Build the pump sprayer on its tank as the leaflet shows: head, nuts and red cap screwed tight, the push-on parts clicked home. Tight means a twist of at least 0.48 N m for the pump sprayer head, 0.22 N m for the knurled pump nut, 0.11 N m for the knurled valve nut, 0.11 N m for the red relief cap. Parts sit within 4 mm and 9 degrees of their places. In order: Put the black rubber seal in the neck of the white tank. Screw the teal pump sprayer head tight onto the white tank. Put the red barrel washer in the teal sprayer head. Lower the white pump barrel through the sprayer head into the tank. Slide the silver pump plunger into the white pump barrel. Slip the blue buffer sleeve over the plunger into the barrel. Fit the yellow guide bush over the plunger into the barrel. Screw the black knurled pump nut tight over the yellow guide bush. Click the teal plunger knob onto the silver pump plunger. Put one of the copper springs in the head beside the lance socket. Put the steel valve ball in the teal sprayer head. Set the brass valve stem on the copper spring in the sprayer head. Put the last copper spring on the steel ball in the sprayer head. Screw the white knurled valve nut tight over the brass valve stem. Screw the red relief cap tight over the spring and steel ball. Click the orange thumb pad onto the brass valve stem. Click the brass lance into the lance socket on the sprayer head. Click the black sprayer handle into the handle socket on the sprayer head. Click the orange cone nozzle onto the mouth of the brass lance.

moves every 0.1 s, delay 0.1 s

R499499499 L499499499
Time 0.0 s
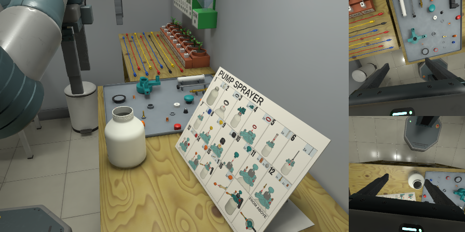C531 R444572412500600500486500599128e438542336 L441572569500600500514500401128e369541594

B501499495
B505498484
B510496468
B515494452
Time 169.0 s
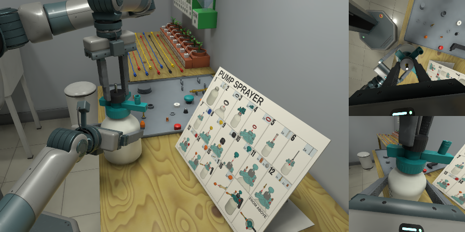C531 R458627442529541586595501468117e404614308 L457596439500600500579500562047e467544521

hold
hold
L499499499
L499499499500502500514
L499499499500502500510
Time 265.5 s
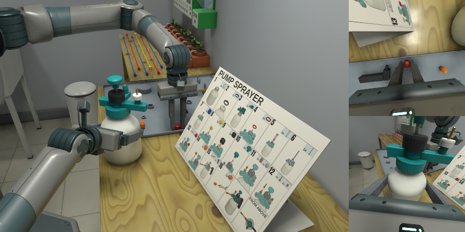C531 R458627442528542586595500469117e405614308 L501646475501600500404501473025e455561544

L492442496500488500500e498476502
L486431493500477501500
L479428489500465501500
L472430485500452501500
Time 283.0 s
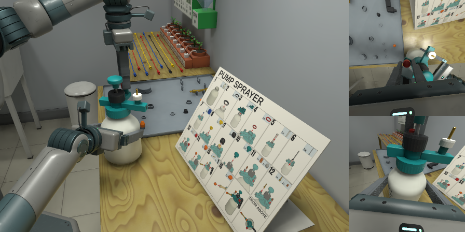C531 R458627442528541586595500469117e405614308 L461595454500600500541500409033e453526538

L499498499500435500500
L499499500500455500500
L499499500500474500486
hold
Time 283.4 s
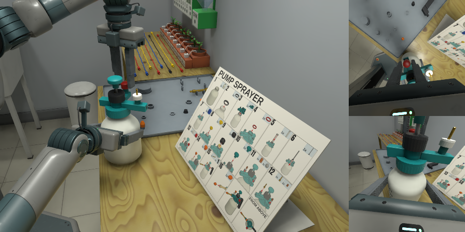C531 R458627442528541586595500469117e405614308 L461595454500600500591500459033e452523538

hold
L499499499
L499499499500503499493
L499499499500517499504e501500499
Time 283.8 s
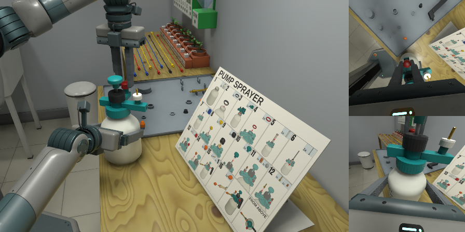C531 R458627442529542586595500468117e405614308 L461595454500600500595500468025e452522538

L498499499500535500500
L499499499500554500500
L499499499499568500500
L499499499499576500500e504512502
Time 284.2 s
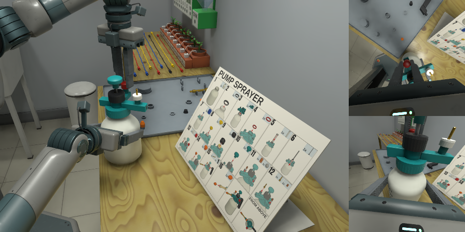C531 R458627442529541586595500468117e405614308 L461595454500600500582500443025e452523538

L499499499499580500500
L498499499500581499500
L498499499500582499500
L499499499500582500500e505511499
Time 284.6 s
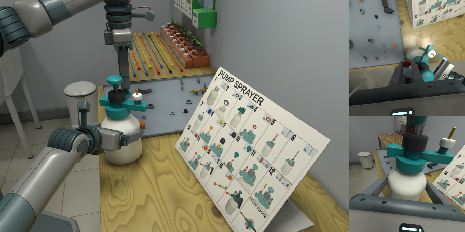C531 R458627442529541586595500468117e405614308 L461595454499600500515500401025e454527538

L499499499500582500500
L499499500500582500500
L498499499500582500500
L498499500500582500500e504511500
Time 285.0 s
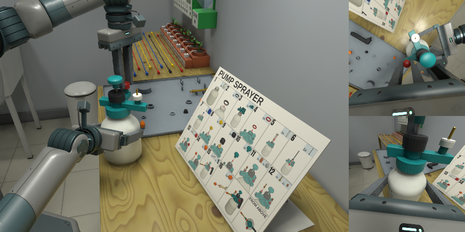C531 R458627442529541586595500468117e405614308 L461595454500600500435500424025e455531538

L499499499500582500500
L499499499500582500500
L499499499500582500500
L499499499500582500500e504512499
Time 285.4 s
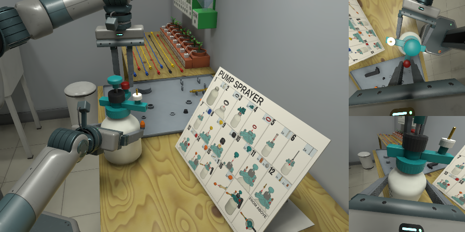C531 R458627442528541586595500469117e405614308 L461595454500600501400500501025e456534538

L499499499500582500500
L499499499500582500500
L498499499500582500500e503510500
L498499499500582500500
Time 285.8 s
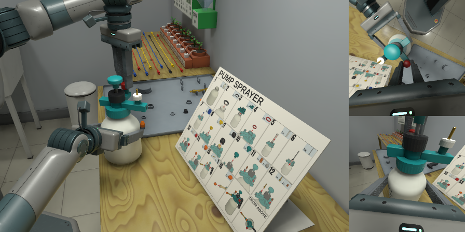C531 R458627442529541586595501468117e405614308 L461595454500600501435500576025e457538537

L498499500500582500500
L499499500500582500500
L499499499500582500500e503511500
L499499499500582500500
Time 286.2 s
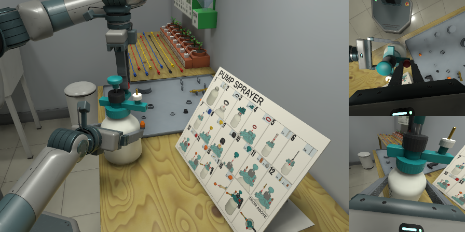C531 R458627442528541586595500469117e405614308 L461595454500600500516500599025e458541537

L499499499500581500500
L498499499500575500500
L499499499500566500500e502508500
L499499499500546500500
